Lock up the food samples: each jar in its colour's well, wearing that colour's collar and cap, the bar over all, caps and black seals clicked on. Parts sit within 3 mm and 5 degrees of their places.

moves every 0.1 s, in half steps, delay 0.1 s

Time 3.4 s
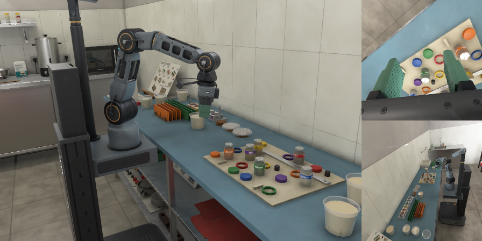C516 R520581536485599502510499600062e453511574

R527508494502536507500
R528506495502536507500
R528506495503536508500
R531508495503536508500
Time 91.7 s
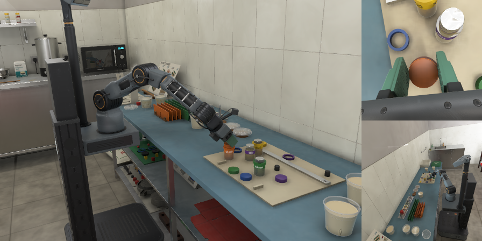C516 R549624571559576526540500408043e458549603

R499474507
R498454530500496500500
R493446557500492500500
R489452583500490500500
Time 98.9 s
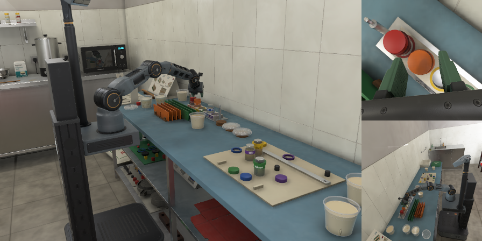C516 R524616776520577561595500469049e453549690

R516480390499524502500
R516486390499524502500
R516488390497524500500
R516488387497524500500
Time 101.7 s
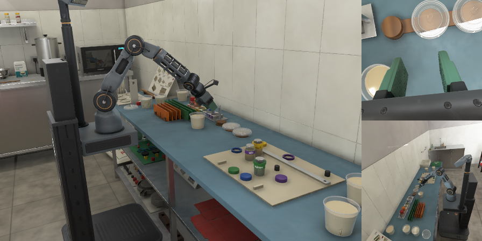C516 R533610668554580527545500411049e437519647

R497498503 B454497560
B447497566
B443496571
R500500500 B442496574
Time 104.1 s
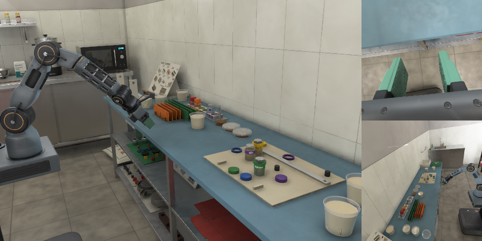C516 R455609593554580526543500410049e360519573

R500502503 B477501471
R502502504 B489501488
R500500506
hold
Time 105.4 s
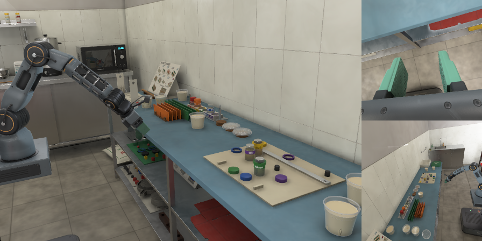C516 R458609577557580519532500405049e364519567

B549497434
R501500498 B554496427
B556496424
B556496426
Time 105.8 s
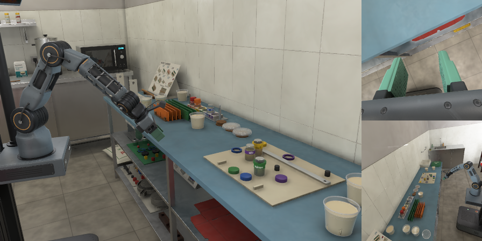C516 R479609551560580508513500401049e385519561

B554496429
B550496434
B543497444
B534498457
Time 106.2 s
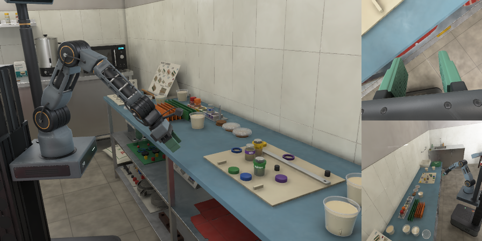C516 R495610519560580494490500400049e403519551

B524499471
R499500502 B514499484
R499498504 B507499499
B509499513
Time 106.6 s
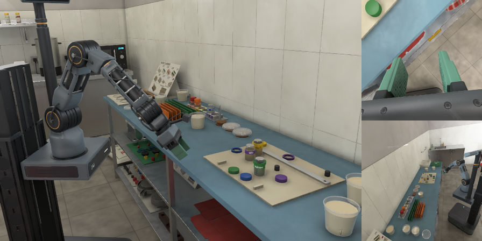C516 R499610510559580491484500401049e409519548

B519500528
R504504501 B530500542
B539501555
R503500503 B546502566
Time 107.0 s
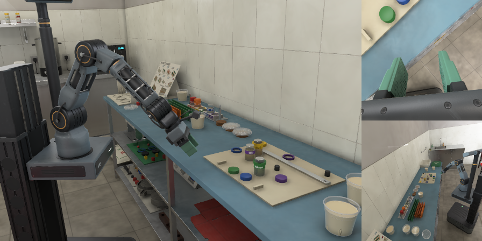C516 R513610523560580496493500400049e423519553

B552503575
B555504579
R499500502 B556504579
R499500502 B556504577
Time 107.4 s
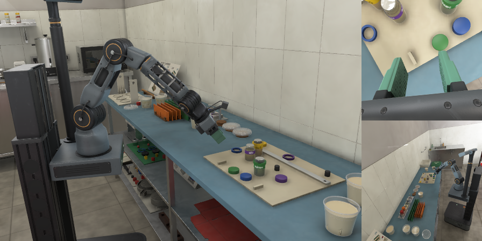C516 R542609557559580508514500401049e447519568

B553504572
B547504566
B540503555
R497498497 B532502541
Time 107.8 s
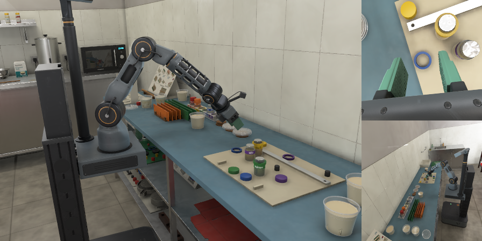C516 R562610595556580520534500406049e466519586

B522501527
R498498496 B511501513
R498498496
hold
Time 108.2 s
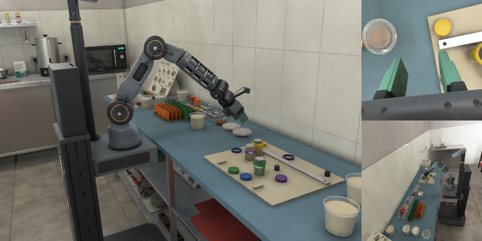C516 R567610609555580524540500408049e471519591

hold
hold
hold
R509502492500502500527 B500500500
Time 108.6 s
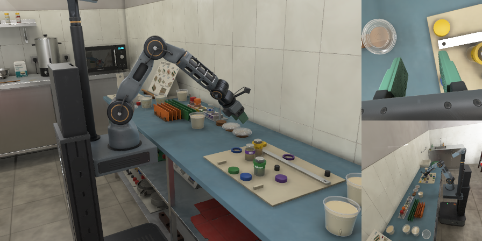C516 R567610608555580524540500408049e471519591

R521504481
R541508462500506500500
R557510446500508500500
R568514437500510500500
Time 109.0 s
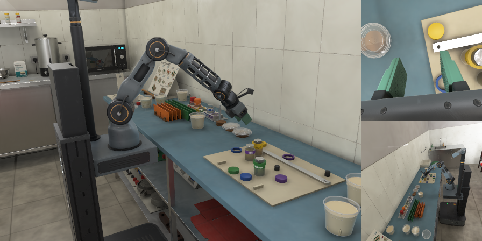C516 R573611602556580522537500407062e477523588

R573516431500512500500
R574518430500512500500
R576520428498512499500
R576520431498512499500
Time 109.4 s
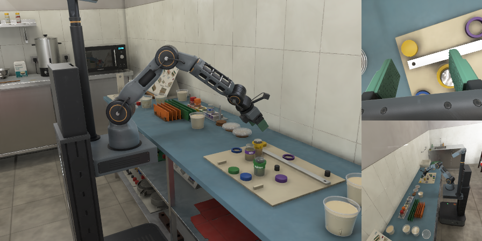C516 R589615588557580518530500404076e488534583

R575522432501512498500
R573526431501512498500
R569528436498510499500
R559530448498508499500
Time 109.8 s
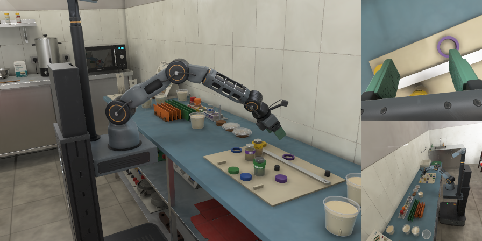C516 R605620573558580513522501402076e499550577

R544530459500508497500
R527524475
R515518489500502500500
hold
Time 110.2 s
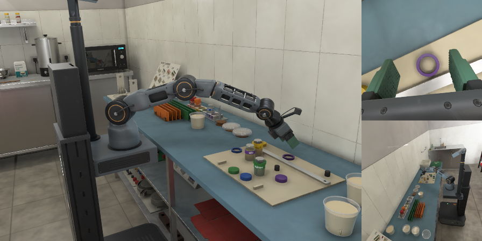C516 R613626566559580511517500402076e503563575

R501504498
hold
hold
R502508501500500500490
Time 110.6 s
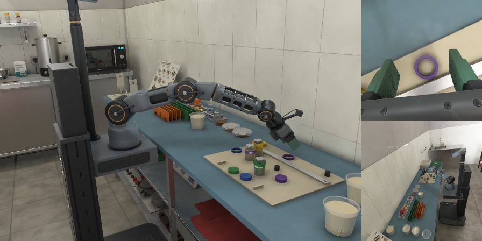C516 R613627566559580510517500402076e503563575

R500518500
R500532500
R501538498
R501540498
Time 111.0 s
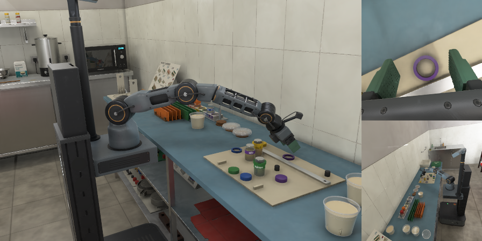C516 R613632566559580510517500402066e504567574

R500538500
R500528500
R500518500
R500508500
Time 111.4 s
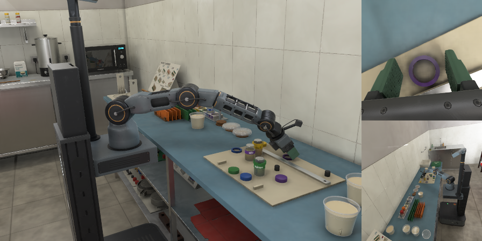C516 R613638566559580510517500402066e505571574

R500504500
hold
R500500500500500500460
R500500500500500500460
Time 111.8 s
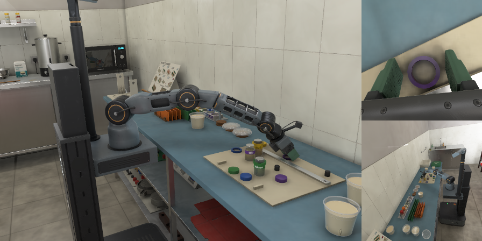C516 R614639566559580510517500402066e505571574

R500500500500500500460
R500500500500500500460
R500500500500500500460
R500500500500500500490
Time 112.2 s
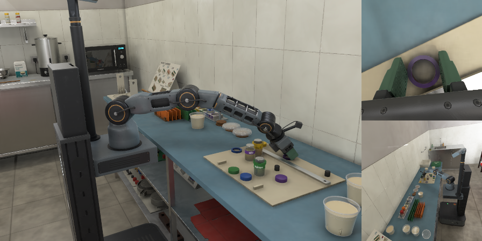C516 R614639566559580510517500402047e505571574

R500498500500500500490
R500486500500500500490
R494470500
R472452499
